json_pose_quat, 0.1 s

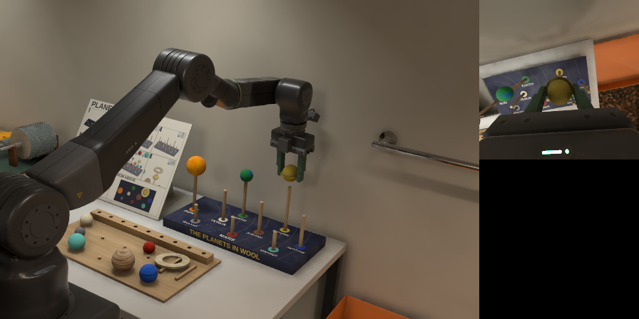R 815 -146 200, 8 -2 -100, -16 -99 0, 53. Base. Camera -483 -713 731, 82 46 -34, 51 -86 7
{"arm": {"position": [0.815, -0.146, 0.200], "rotation": [0.004, 0.996, -0.078, 0.041], "gripper": 0.053}, "base": [0.000, 0.000, 0.000]}

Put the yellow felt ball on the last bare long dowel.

{"arm": {"position": [0.818, -0.148, 0.197], "rotation": [0.005, 0.996, -0.078, 0.043], "gripper": 0.052}}
